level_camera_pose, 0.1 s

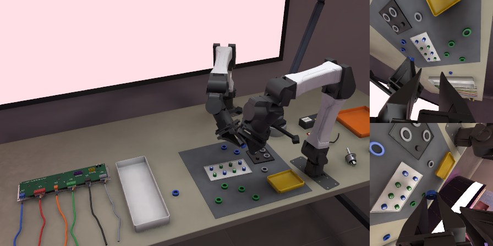R 190 795 1117, 45 75 -49, 78 -59 -20, 24. L 217 746 1020, -43 85 30, -36 15 -92, 44. Camera 1766, -2 53 85, 100 3 0
R548699529545575451578441480024 L554686505457585530464515408044

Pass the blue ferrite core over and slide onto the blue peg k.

R549701528538581455586451484021 L557689497467592523465511407044
